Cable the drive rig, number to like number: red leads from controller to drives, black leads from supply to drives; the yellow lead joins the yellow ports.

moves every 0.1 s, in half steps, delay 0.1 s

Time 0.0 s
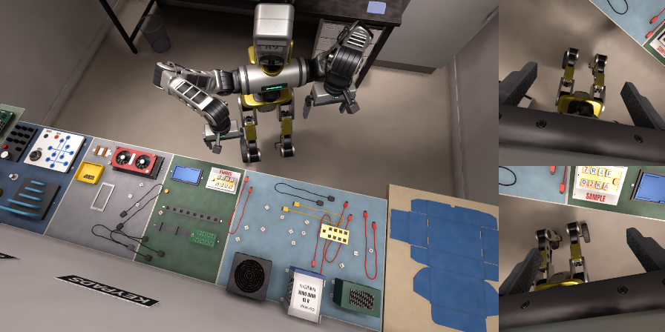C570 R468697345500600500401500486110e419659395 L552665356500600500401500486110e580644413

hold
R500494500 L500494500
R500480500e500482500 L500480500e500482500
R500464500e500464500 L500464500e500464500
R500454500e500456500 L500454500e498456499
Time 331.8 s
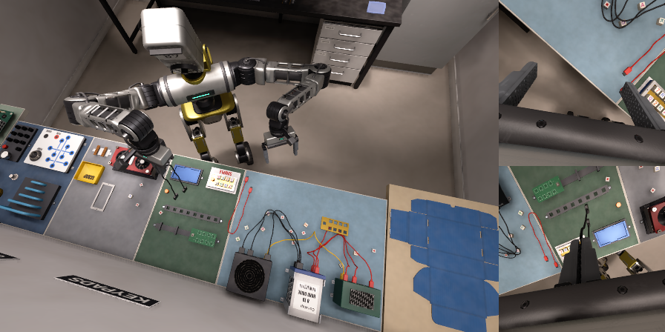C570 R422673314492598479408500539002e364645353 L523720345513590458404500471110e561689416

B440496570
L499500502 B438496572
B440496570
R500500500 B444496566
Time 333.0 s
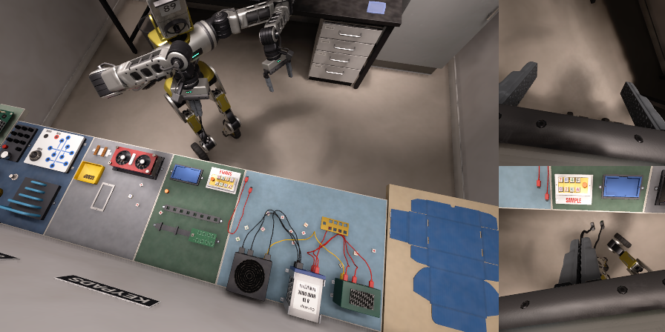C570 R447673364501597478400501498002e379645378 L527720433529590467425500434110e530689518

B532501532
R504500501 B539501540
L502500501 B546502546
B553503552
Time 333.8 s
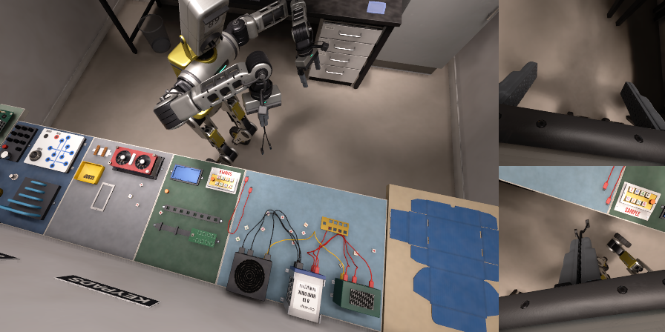C570 R509673352507597479405501470002e434645348 L566720442537590476446500416110e543689524

B568504568
B568505568
B566504566
B563504562
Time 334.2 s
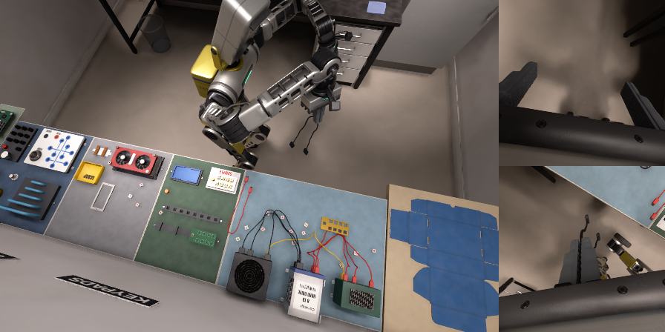C570 R555673355511597481413500451002e482645336 L592720455541590484465500406110e553689530

B559503558
R498498501 B554503553
B547502547
B540502540
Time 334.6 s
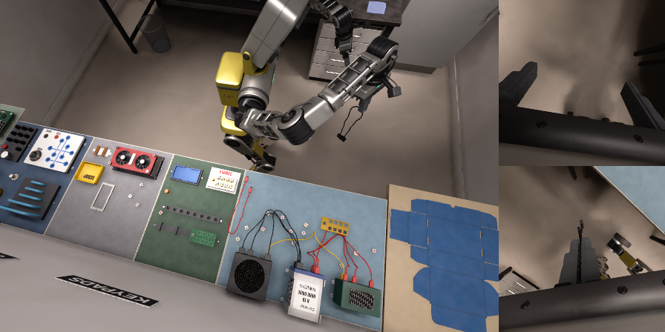C570 R592673365514597483423500437002e526645334 L611720469543590492481500402110e560689537

R496498499 B532501533
B524500524
B515500515
L499498498 B507500506
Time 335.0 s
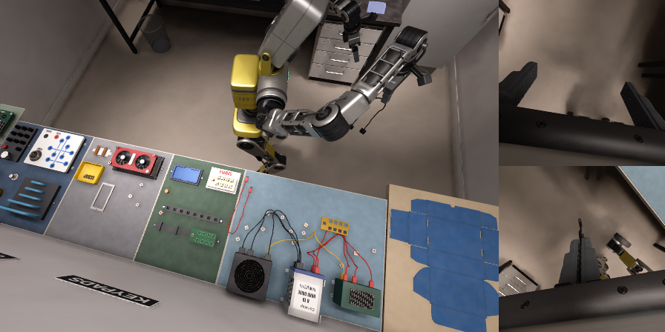C570 R610673373516597484429500430002e550645336 L620720478544590496491500400110e563689542

R496498499 B502500498
B501500489
L501500498 B503500480
B505500472
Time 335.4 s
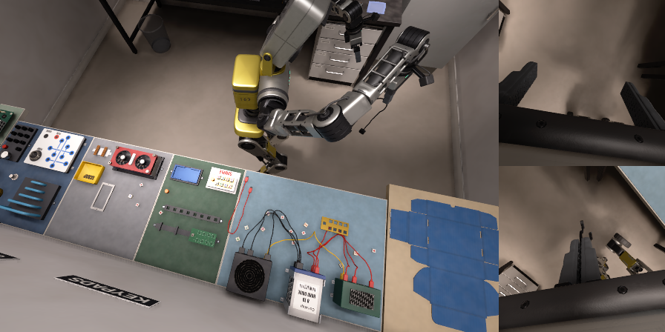C570 R610672371516597484428501431002e551645335 L622720476544590495489500401110e565689541

R501502498 B507500464
L501500498500502500500 B508500456
B510499449
B511499443
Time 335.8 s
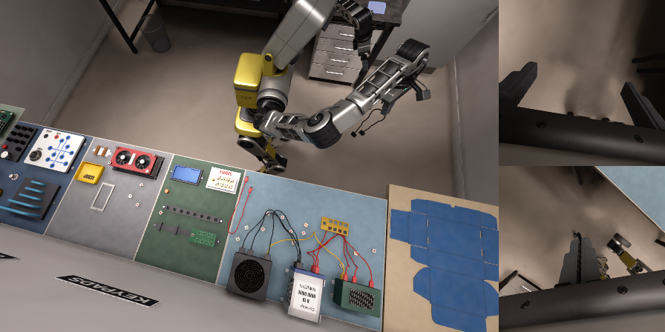C570 R606673358514597482420501440002e544645330 L630720461543590490476500403110e580689534

R501500498 B511499437
B512499432
R498498499 B513499428
R499500498500502500500 L501500498 B513500425
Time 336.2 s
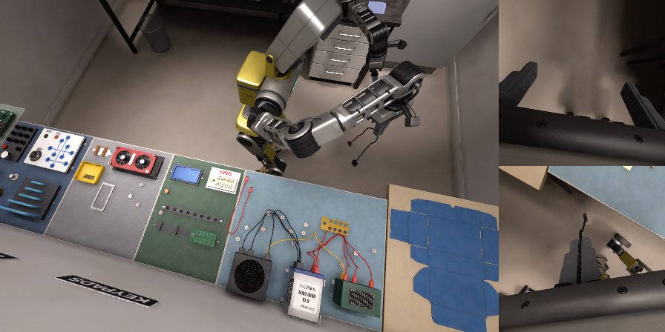C570 R595673338510597480410501457002e530645323 L639720434540590481458500409110e604689516

B514499422
B514499420
B514499419
B514499419
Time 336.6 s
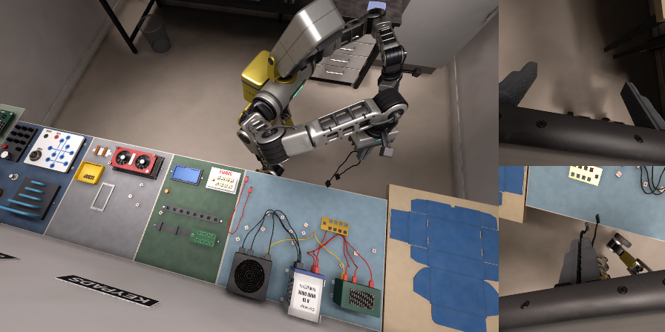C570 R577673317505597478402501481002e510645319 L643720400534590472437500422110e628689489

B515499420
B514499422
B513499425
B513499428
